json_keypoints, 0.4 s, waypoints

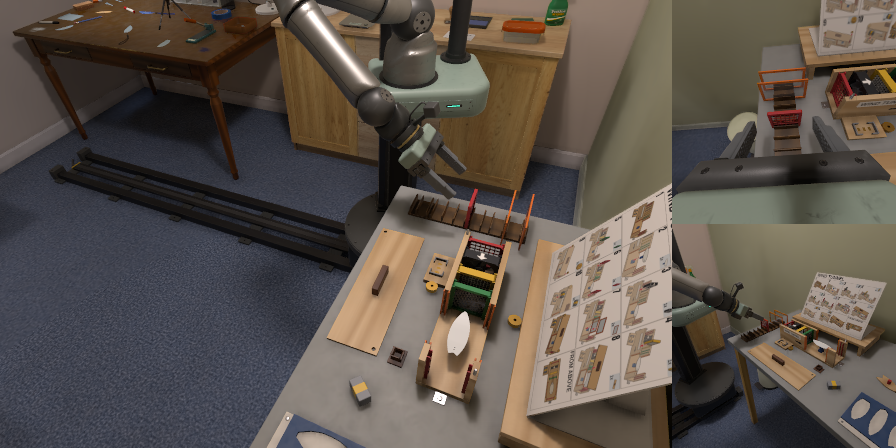R 493 52 103, 32 72 -62, 91 -41 0, 81. Base. Camera 1229 -146 671, -73 -6 -68, -2 100 -6
{"arm": {"points": [454.1, -33.7, 177.0, 446.9, 72.9, 102.7, 538.8, 32.0, 103.1]}, "base": [0.0, 0.0, 0.000]}

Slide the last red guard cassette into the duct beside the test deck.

{"arm": {"points": [470.2, 0.5, 147.6, 462.9, 107.1, 73.3, 554.8, 66.1, 73.7]}, "base": [-0.1, -0.2, 0.000]}
